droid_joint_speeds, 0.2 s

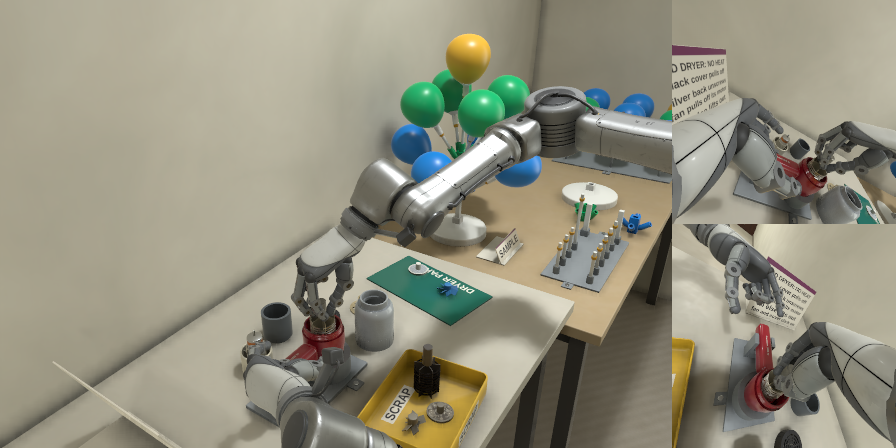R joints 84 36 -84 97 68 -41 26, 680 65 141, 8 1 -100, 50 87 4, 2, tips 17 42 133, 25 55 134, 7 66 135, -11 47 60. L joints 17 52 -34 118 17 -27 115, 642 188 154, 32 -88 -34, -94 -34 0, 55, tips 11 -2 134, 16 -100 135, 6 -47 80, -11 -44 71. Torso joints 691. Base. Camera 158 702 735, 54 -70 -46, -80 -59 -4

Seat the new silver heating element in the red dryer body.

[-0.05, 0.00, -0.05, 0.06, -0.17, 0.04, 0.12, 1.00, 0.000, 0.000, 0.000, 0.000, 0.000, 0.000, 0.000, 0.000, 0.000, 0.000, 0.000, 0.000, -0.05, 0.01, 0.03, 0.06, -0.04, -0.01, 0.01, 0.47, 0.000, 0.000, 0.000, 0.000, 0.000, 0.000, 0.000, 0.000, 0.000, 0.000, 0.000, 0.000, 0.005, 0.001, 0.000, -0.01]
